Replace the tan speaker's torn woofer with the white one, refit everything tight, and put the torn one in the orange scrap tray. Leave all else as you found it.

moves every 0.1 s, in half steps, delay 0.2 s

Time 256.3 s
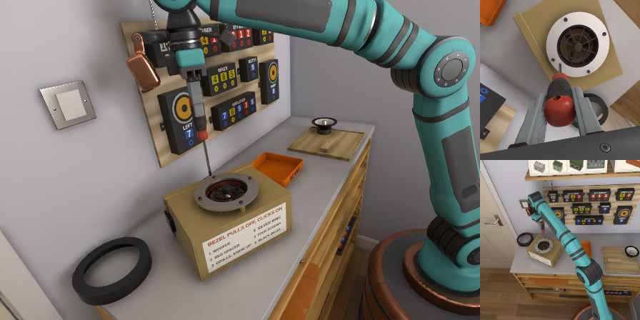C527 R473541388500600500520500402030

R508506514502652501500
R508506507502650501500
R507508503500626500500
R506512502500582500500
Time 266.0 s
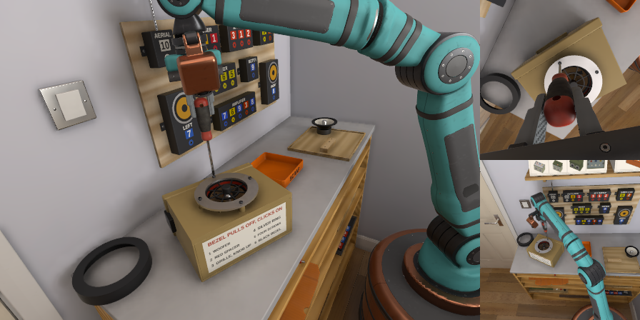C527 R474543391500600500599500512030

R501496503500650500500
R503496503499650502500
R503496503499650502500
R503496503500650500500
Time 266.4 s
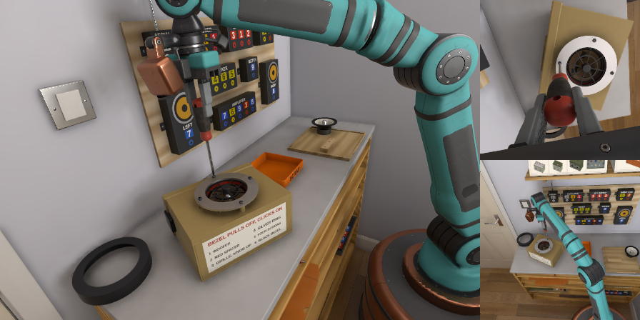C527 R474543391501600500569499427030

R503498503500650500500
R503498503502650501500
R505498504502650501500
R506496502502650501500
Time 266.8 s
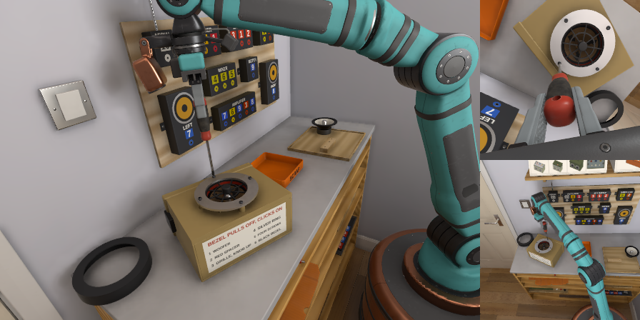C527 R474543391500600500493500400030

R506496502500652500500
R504496501500652500500
R504498501500650500500
R506498502500650500500
